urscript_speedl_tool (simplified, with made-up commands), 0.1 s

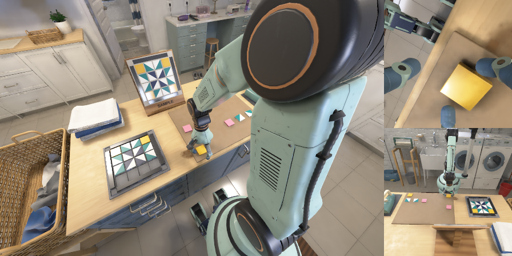R 56 566 290, 11 97 -23, -42 26 87, 66, tips 0 -41 147, 36 21 146, -36 21 146. Base. Camera 601, 0 79 61, 100 0 0

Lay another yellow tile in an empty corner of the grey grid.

speedl(in_tool([0.000, 0.000, 0.000, 0.00, 0.00, 0.00]), a=5)
rq_move(159)
set_thumb([0.000, 0.000, 0.000])
set_index([0.010, 0.000, 0.000])
set_middle([0.000, 0.000, 0.000])
set_base([0.000, 0.000, 0.00])
